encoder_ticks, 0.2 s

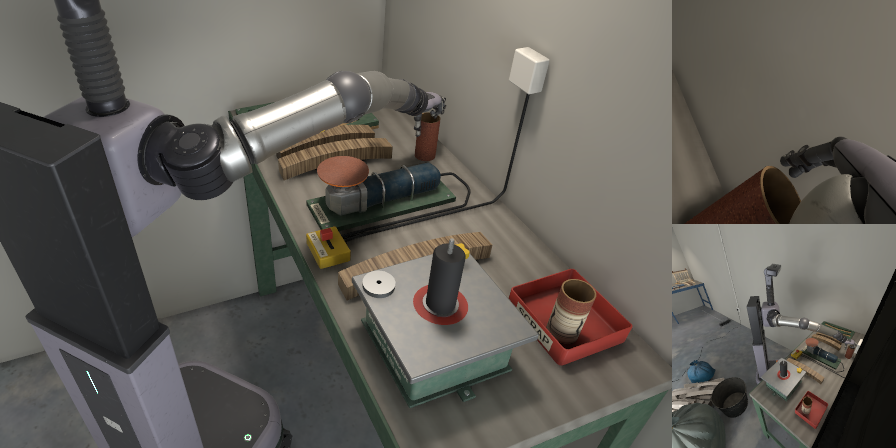R joints 107 35 34 56 65 18 -104, 725 -342 106, 33 -10 -94, 90 -26 35, 81, tips 13 -8 104, 20 87 105, 5 86 105, -8 34 55. Torso joints 754. Base. Camera -496 -707 803, 68 35 -64, 46 -89 0
3264,2450,2435,2687,2786,2254,863,81,13,-8,104,20,87,105,5,86,105,-8,34,55,754,0,0,2048

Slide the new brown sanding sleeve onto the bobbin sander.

3254,2451,2440,2687,2756,2252,890,80,13,-8,105,20,86,105,5,86,105,-8,34,55,754,0,0,2048
